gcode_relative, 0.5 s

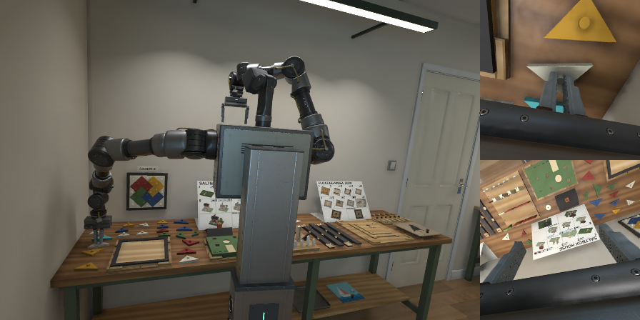R 381 65 1452, 0 0 -100, 0 100 0, 110. L 321 698 826, 0 0 -100, -13 99 0, 10. Base. Camera -903 260 1434, 97 -18 -14, -17 -98 8

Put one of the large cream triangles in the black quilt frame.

T2 G91 G1 X1.7 Y-49.7 Z49.9 A0.1 B-0.1 C-10.1 S0.0
